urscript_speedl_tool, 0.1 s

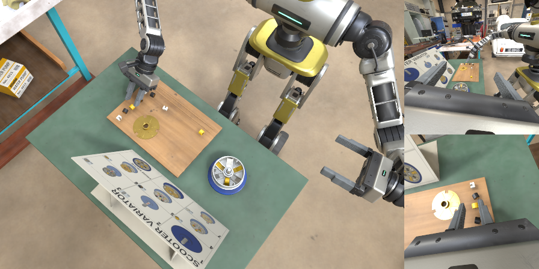R -212 947 528, -39 78 -49, -78 1 63, 30. L 338 695 243, -83 7 56, 55 30 78, 110. Base. Camera 1002, 3 92 39, 100 -3 0

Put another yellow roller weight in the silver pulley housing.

speedl(in_tool([0.002, 0.010, 0.002, -0.03, 0.01, 0.04]), a=5) # right
rq_move(186) # right
speedl(in_tool([0.000, 0.000, 0.000, 0.00, 0.00, 0.00]), a=5) # left
rq_move(0) # left
set_base([0.000, 0.000, 0.00])
